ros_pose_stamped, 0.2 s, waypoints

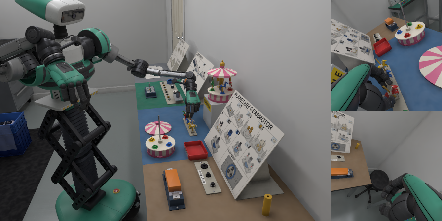R 502 -400 1211, -1 -1 -100, 99 -17 -1, 13, tips 15 33 124, 24 61 126, 6 61 125, -10 40 66, -21 39 60. L 550 311 863, -9 -13 -99, -58 81 -5, 24, tips 15 -27 124, 24 -67 125, 6 -67 125, -10 -40 66, -21 -39 60. Base. Camera 1063 -892 1512, -43 79 -43, 89 46 -4
right_pose: {position: {x: 0.5021, y: -0.4000, z: 1.2107}, orientation: {x: -0.765, y: -0.644, z: 0.005, w: 0.000}}
right_gripper: {position: 0.0127}
right_thumb: {thumb_x: 0.0148, thumb_y: 0.0332, thumb_z: 0.1242}
right_index: {index_x: 0.0241, index_y: 0.0611, index_z: 0.1255}
right_middle: {middle_x: 0.0062, middle_y: 0.0608, middle_z: 0.1251}
right_ring: {ring_x: -0.0100, ring_y: 0.0404, ring_z: 0.0657}
right_little: {little_x: -0.0213, little_y: 0.0388, little_z: 0.0595}
left_pose: {position: {x: 0.5498, y: 0.3107, z: 0.8632}, orientation: {x: 0.301, y: -0.950, z: 0.049, w: 0.062}}
left_gripper: {position: 0.0242}
left_thumb: {thumb_x: 0.0154, thumb_y: -0.0274, thumb_z: 0.1243}
left_index: {index_x: 0.0238, index_y: -0.0667, index_z: 0.1253}
left_middle: {middle_x: 0.0062, middle_y: -0.0665, middle_z: 0.1251}
left_ring: {ring_x: -0.0096, ring_y: -0.0401, ring_z: 0.0664}
left_little: {little_x: -0.0213, little_y: -0.0389, little_z: 0.0600}
base: {forward: 0.0000, left: 0.0000, turn_left: 0.000}

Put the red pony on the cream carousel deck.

right_pose: {position: {x: 0.5018, y: -0.4001, z: 1.2108}, orientation: {x: -0.765, y: -0.643, z: 0.005, w: 0.000}}
right_gripper: {position: 0.0125}
right_thumb: {thumb_x: 0.0148, thumb_y: 0.0334, thumb_z: 0.1245}
right_middle: {middle_x: 0.0062, middle_y: 0.0610, middle_z: 0.1251}
right_ring: {ring_x: -0.0100, ring_y: 0.0406, ring_z: 0.0658}
right_little: {little_x: -0.0210, little_y: 0.0389, little_z: 0.0591}
left_pose: {position: {x: 0.5500, y: 0.3107, z: 0.8538}, orientation: {x: 0.302, y: -0.950, z: 0.048, w: 0.061}}
left_gripper: {position: 0.0245}
left_thumb: {thumb_x: 0.0155, thumb_y: -0.0277, thumb_z: 0.1248}
left_index: {index_x: 0.0237, index_y: -0.0668, index_z: 0.1253}
left_middle: {middle_x: 0.0068, middle_y: -0.0666, middle_z: 0.1251}
left_ring: {ring_x: -0.0097, ring_y: -0.0404, ring_z: 0.0659}
left_little: {little_x: -0.0209, little_y: -0.0397, little_z: 0.0596}
